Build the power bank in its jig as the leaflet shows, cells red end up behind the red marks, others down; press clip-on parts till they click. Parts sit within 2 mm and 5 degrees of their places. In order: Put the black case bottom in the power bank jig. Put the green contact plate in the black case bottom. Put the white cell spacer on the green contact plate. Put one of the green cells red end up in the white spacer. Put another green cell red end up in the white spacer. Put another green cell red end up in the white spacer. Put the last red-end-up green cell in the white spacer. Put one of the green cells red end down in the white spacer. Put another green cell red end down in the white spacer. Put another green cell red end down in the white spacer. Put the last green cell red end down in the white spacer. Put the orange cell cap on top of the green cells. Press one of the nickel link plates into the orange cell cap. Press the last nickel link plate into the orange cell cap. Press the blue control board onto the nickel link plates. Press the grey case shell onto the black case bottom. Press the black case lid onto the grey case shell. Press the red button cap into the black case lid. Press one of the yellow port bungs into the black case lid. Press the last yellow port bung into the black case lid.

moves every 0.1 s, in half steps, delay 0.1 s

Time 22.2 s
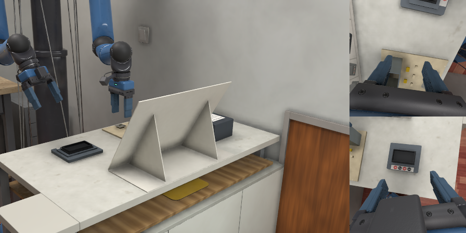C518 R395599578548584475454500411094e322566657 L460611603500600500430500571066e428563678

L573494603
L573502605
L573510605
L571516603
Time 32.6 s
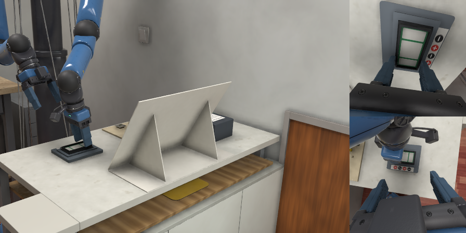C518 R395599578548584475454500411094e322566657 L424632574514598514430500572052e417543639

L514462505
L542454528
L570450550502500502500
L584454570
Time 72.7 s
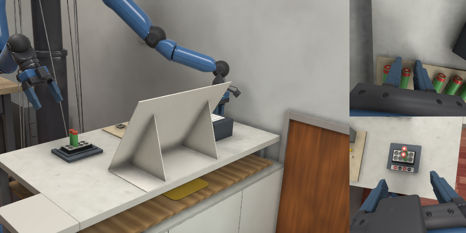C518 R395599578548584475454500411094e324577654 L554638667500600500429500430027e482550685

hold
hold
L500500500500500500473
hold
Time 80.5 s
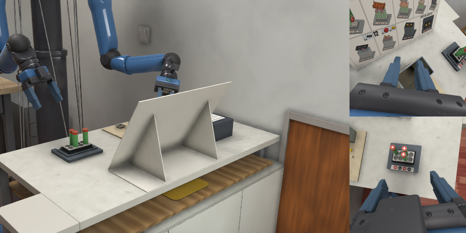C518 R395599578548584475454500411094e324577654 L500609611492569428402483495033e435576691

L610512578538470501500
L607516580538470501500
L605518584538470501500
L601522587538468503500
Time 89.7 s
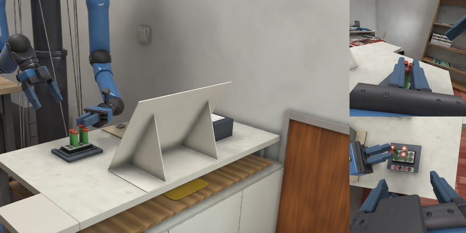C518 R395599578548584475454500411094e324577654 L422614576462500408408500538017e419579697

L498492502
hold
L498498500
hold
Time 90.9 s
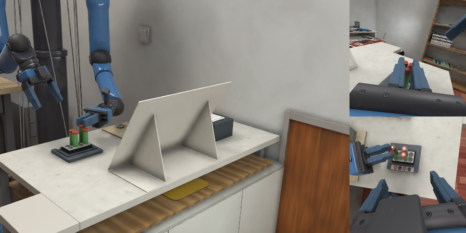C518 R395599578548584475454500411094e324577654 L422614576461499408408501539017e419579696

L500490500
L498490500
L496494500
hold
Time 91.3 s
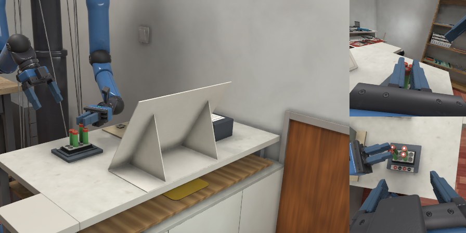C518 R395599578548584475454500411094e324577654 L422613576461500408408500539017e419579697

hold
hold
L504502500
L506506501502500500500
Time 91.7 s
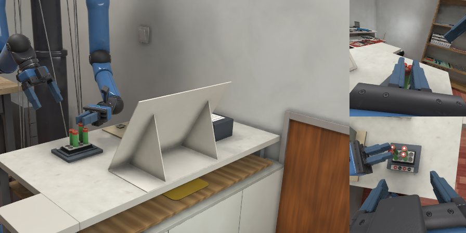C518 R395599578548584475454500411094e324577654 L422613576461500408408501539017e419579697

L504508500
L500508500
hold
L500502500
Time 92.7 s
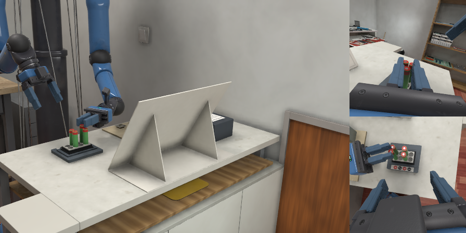C518 R395599578548584475454500411094e324577654 L423615576461500408408501539033e419579696

hold
hold
hold
hold
L503484506498502496500
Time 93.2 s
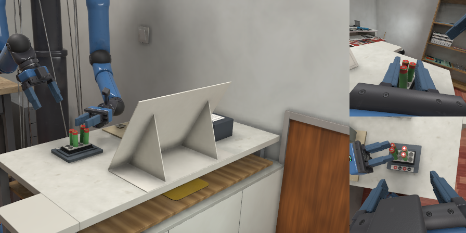C518 R395599578548584475454500411094e324577654 L423615576461500408408501539033e419579696

L511472515499506490500
L525484536498514476500
L539504560500522460500
L550522575502528454500
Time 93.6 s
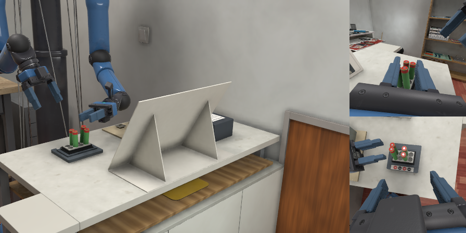C518 R395599578548584475454500411094e324577654 L429612586451510413416522550033e418579700

L553532579504530452500
L555532579506530452500
L559530580508530453500
L565524578508530453500
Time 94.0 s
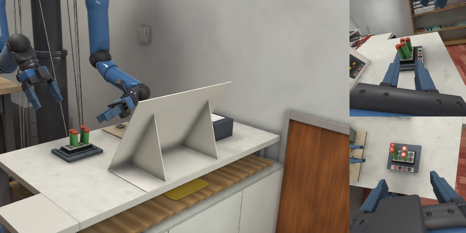C518 R395599578548584475454500411094e324577654 L441619601442531425438543566033e419579699

L572518577508532453500
L576516575510532453500
L578514571510530453500
L582516572510530453500
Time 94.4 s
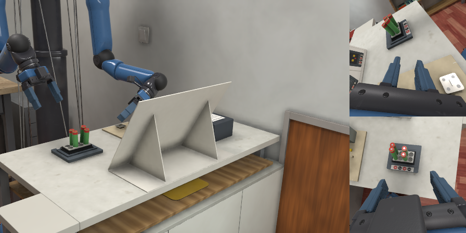C518 R395599578548584475454500411094e324577654 L457622618442557441473554579033e425578696

L586516570512530453500
L588514568512530453500
L593514564512532453500
L595512561512532453500
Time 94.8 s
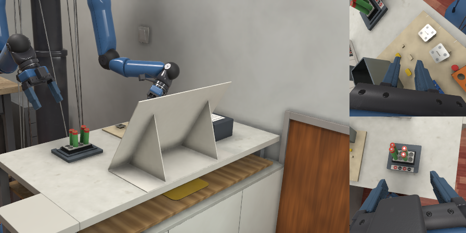C518 R395599578548584475454500411094e324577654 L477626633456580459511550586033e432577694

L597510559512530451500
L599504559514530453500
L601502559516532453500
L601498559516534455500
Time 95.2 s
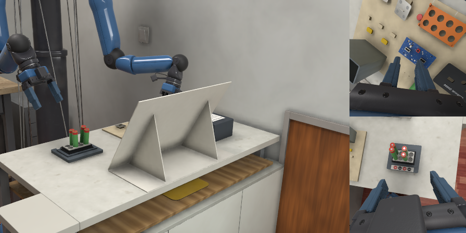C518 R395599578548584475454500411094e324577654 L499627647479595476545531583033e437576692

L595496559518532459500
L584498552519528466500
L567502542517524471500
L544508528512518479500
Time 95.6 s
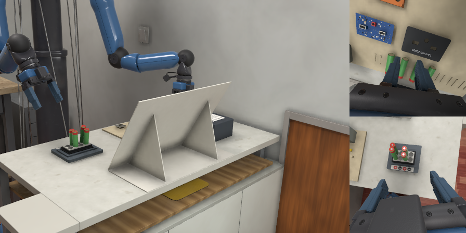C518 R395599578548584475454500411094e324577654 L517627659501600490567506574033e442575692

L525512516507510489500
L511508507505506494500
L504502500502502498500
hold
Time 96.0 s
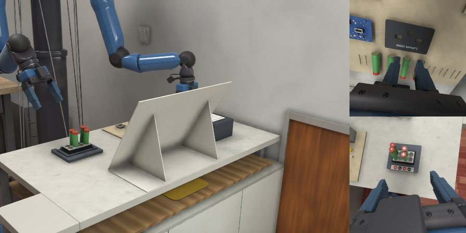C518 R395599578548584475454500411094e324577654 L520629661506600494571500570033e442575692

hold
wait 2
L500516500500500500494
L500530500500502500500
L500534500
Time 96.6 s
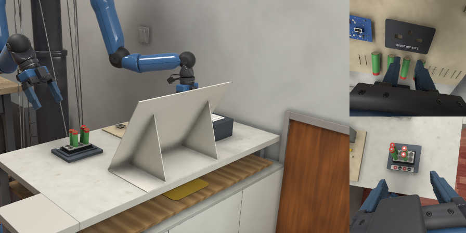C518 R395599578548584475454500411094e324577654 L520631661506600494571500570033e442575692

L502532498498500500504
L500522498
L498512502
L493504507
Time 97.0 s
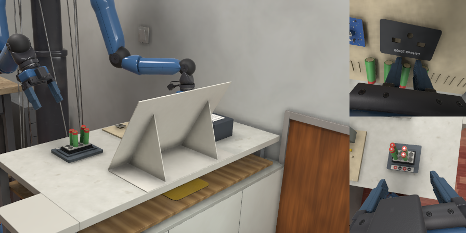C518 R395599578548584475454500411094e324577654 L521637660506600493571501570027e442575692

L489500511
hold
L500500500
L504500498
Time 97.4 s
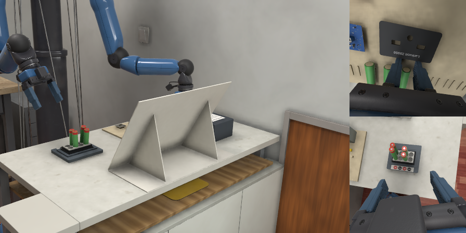C518 R395599578548584475454500411094e324577654 L519638662506600493571501570027e441575693

hold
hold
hold
L498498500500500500473
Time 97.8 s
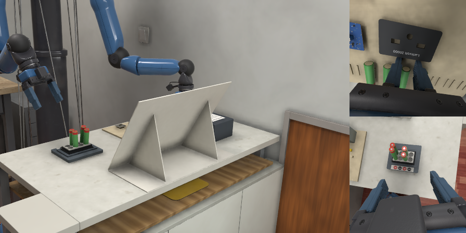C518 R395599578548584475454500411094e324577654 L520638661506600493571501570027e441575692

hold
hold
hold
hold
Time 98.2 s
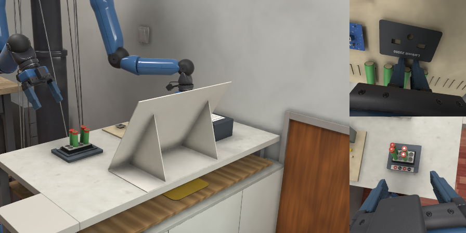C518 R395599578548584475454500411094e324577654 L519637661506600493571501570017e441575692

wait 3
L496480498500498500500
L485462493498494504500
L450460475490482517500
L413466458485470529500
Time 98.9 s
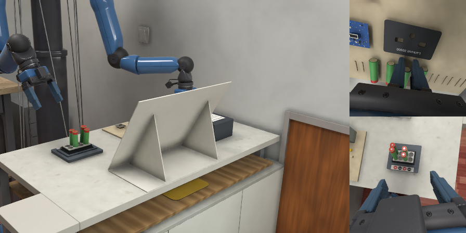C518 R395599578548584475454500411094e324577654 L517632660503600492568504573017e439576693

L392472448483466537500
L386474446482464541500
L385476444486464543500
L385474440486464545500
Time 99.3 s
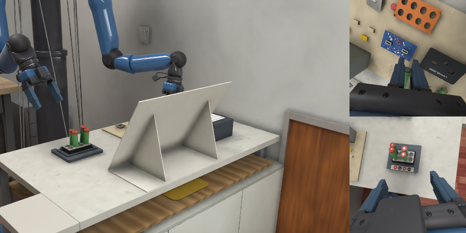C518 R395599578548584475454500411094e324577654 L493626649481596478542529586017e431577695

L388472432486466545500
L392470424486466545500
L399470413484466545500
L406468405484466545500
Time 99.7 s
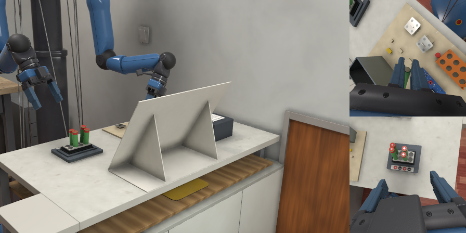C518 R395599578548584475454500411094e324577654 L469620633459582461506545589017e424578697

L413466400484466545500
L419464396484466545500
L425462395484466547500
L429458393484466547500
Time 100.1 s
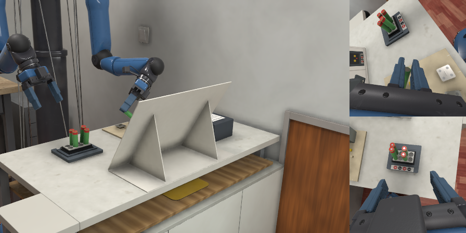C518 R395599578548584475454500411094e324577654 L450613610447561441468550580017e421579698

L431456392486466547500
L433454394488466547500
L435454396490468547500
L435456398492468549500
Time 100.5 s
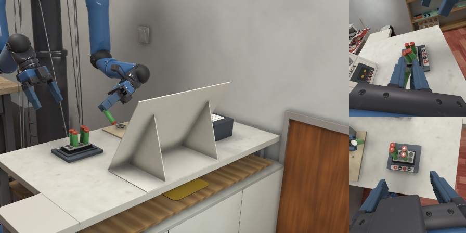C518 R395599578548584475454500411094e324577654 L435603587447536423434539564017e420579697

L432462404494470550500
L433468414496472548500
L444482431498476542500
L454496450501480534500
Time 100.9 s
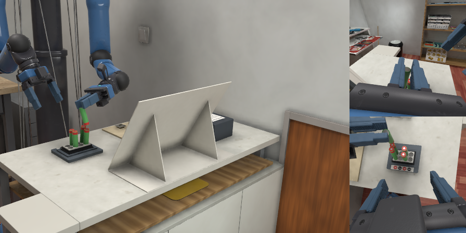C518 R395599578548584475454500411094e324577654 L420595566455514412412513546017e420578693

L471510469500486522500
L485520487501492510500
L496518496
hold
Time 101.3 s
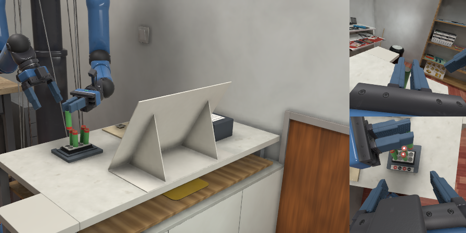C518 R395599578548584475454500411094e324577654 L414598561462509408408500539017e420578691

hold
L500500500
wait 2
R500500500500500500460 L514496505
R502500500500500500460 L531492511
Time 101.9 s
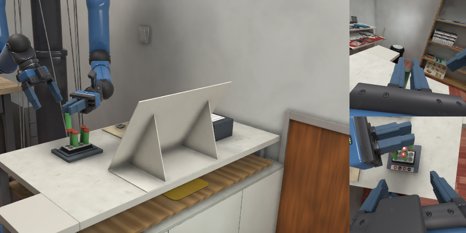C518 R395599578548584475454500411094e324577654 L415598561462509408408500539017e420578691

R516506499500506500460 L552490521
R532516501502512502460 L570492530
R554530501504518504460 L579494539
R574540501506524505471 L578498543
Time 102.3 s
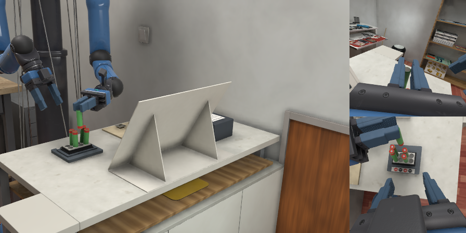C518 R400602578545585473448501415050e327577652 L427597566462510408408500539017e421578694

R582542501506528505500 L577500543
R578540503506528505500 L573498539
R560532501504522504500 L556498529
R540520502502514502500 L534498519
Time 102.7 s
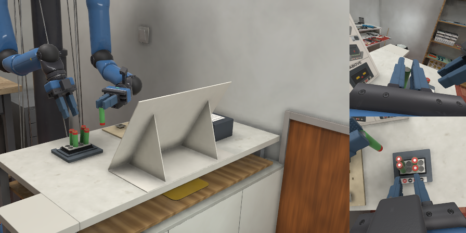C518 R418612578536588469432502427028e338574647 L444597575462510408408500538017e422578694

R518508502 L515498509
hold
R498500500
hold
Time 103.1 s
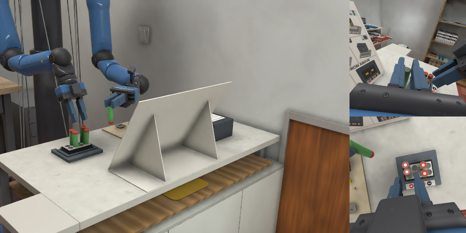C518 R421613578534588468429502430028e339573647 L447596577462509408408500539017e422578694

R502502500
R507516495
R511530491498500502500
R513534489
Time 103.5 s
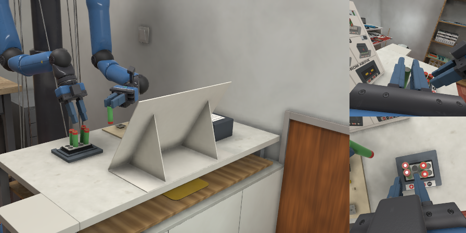C518 R422616578534588468429502430028e340573646 L447596577462509408408500539017e422578694

R511530489
R505518492
hold
hold
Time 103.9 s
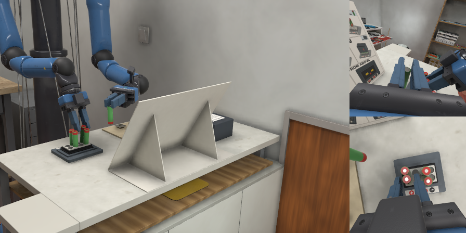C518 R424622576534588467429501430028e342572645 L447597577462510408408500539017e422578694

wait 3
R500500500500500500472
hold
R500498500
hold
hold
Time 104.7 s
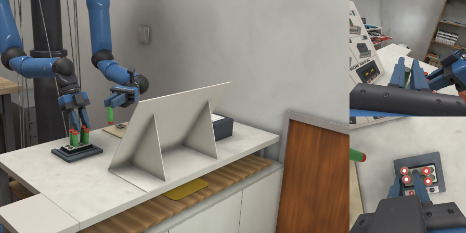C518 R424621576534588467429501430018e342572645 L447596577462509408408500539017e422578694

hold
hold
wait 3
R498498502493500493500
R495496506485500487500
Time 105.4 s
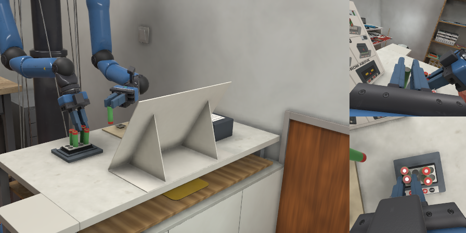C518 R424621576535587465429501430017e341573646 L447597577462509408408500539017e422578694

R495496508481500484500
R495498506483500484500
R496502504491500491500
R498506502
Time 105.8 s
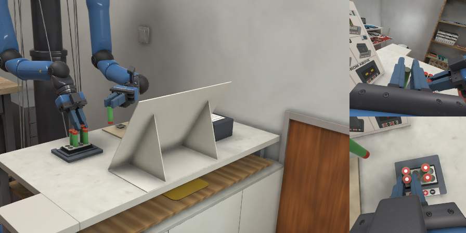C518 R423621577543579456429500430017e334576651 L447596577462509408408500539017e422578694

R500510500
R500510500
R500504500
R500500500
